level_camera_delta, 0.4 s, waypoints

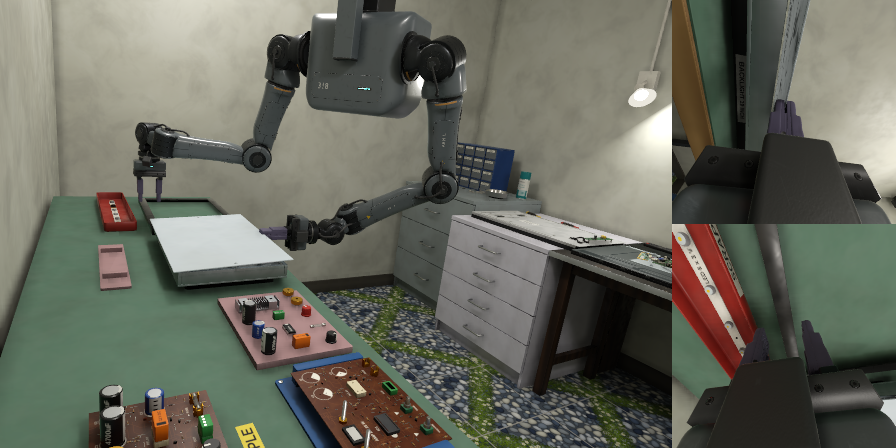R -585 337 1445, 0 100 -1, 88 0 47, 44. L -164 347 1194, -88 -1 -47, 0 -100 1, 1. Base. Camera 414, 3 24 97, 99 -11 0

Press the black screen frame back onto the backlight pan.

R477532544501500500500 L500508500499500501499 B500500500
